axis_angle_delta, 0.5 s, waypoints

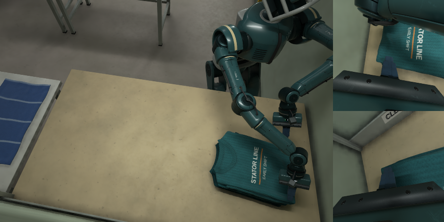R 757 -182 898, 62 -16 -77, -56 -78 -29, 0. L 530 -108 987, 63 -5 -77, -54 -75 -39, 0. Base. Camera 708 -744 1934, -45 16 -88, 32 95 1

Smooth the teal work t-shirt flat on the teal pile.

right position: 0.0 -0.3 -1.7; rotation: 0.64 -0.64 0.42 0.1
left position: 0.0 0.0 0.0
base: 0.0 0.0 0.0
